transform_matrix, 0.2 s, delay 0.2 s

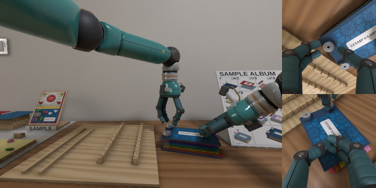R 625 134 64, 14 76 -63, 98 -18 1, 0, tips 0 -5 145, 12 4 146, -12 3 145. L 654 264 74, 0 -1 -100, -36 -93 1, 34, tips 0 26 145, 12 -25 146, -12 -24 146. Base. Head 36 4. Camera 172 53 212, 81 58 -8, 58 -81 0
right matrix: 0.106 0.984 0.143 0.625 0.620 -0.178 0.764 0.134 0.777 0.008 -0.629 0.064; gripper: 0.000; thumb: 0.000 -0.005 0.145; index: 0.012 0.004 0.146; middle: -0.012 0.003 0.145
left matrix: 0.931 -0.365 0.005 0.654 -0.365 -0.931 -0.009 0.264 0.007 0.007 -1.000 0.074; gripper: 0.034; thumb: 0.000 0.026 0.145; index: 0.012 -0.025 0.146; middle: -0.012 -0.024 0.146
base: 0.000 0.000 0.000
head: 0.620 0.077

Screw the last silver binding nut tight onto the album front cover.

right matrix: 0.109 0.984 0.141 0.625 0.623 -0.178 0.762 0.133 0.774 0.005 -0.633 0.061; thumb: 0.000 -0.003 0.145; index: 0.012 0.003 0.146; middle: -0.012 0.003 0.146
left matrix: 0.845 0.536 -0.001 0.656 0.536 -0.844 -0.008 0.264 -0.005 0.006 -1.000 0.074; middle: -0.012 -0.025 0.146
